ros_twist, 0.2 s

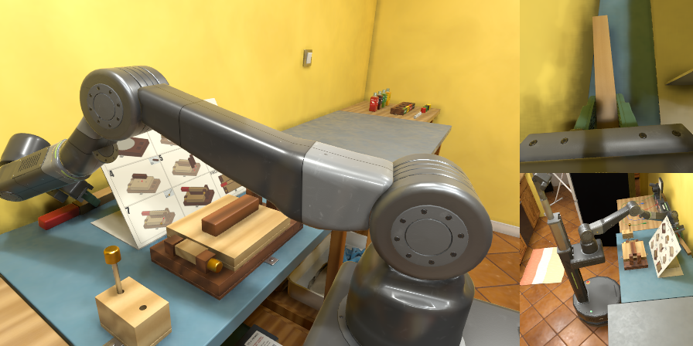R 847 -95 27, 14 -62 -77, -98 -1 -18, 29. Base. Camera 75 403 429, 43 -82 -37, -88 -47 2

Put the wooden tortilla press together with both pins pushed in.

twist: {linear: {x: -0.001, y: 0.001, z: 0.075}, angular: {x: -0.01, y: 0.01, z: -0.01}}
gripper: {position: 0.019}
cmd_vel: {linear: {x: 0.000, y: 0.000}, angular: {z: 0.00}}
